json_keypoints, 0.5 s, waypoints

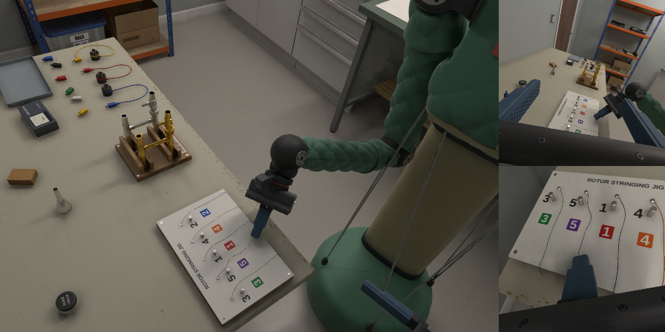R 596 -257 901, 65 21 -73, 31 -95 0, 0. L 749 16 1170, -4 -100 -9, -100 3 5, 110. Camera 1009 16 1684, -53 -41 -74, -69 72 9
{"right": {"points": [518.2, -282.0, 988.6, 593.4, -247.4, 901.1, 599.5, -266.5, 901.1]}, "left": {"points": [753.3, 135.6, 1180.8, 684.0, 18.3, 1173.3, 813.8, 14.1, 1166.5]}}

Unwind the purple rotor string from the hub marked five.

{"right": {"points": [516.8, -283.4, 988.5, 591.9, -248.6, 901.1, 598.1, -267.9, 901.1]}, "left": {"points": [753.0, 135.8, 1181.1, 683.7, 18.4, 1173.4, 813.5, 14.3, 1166.7]}}
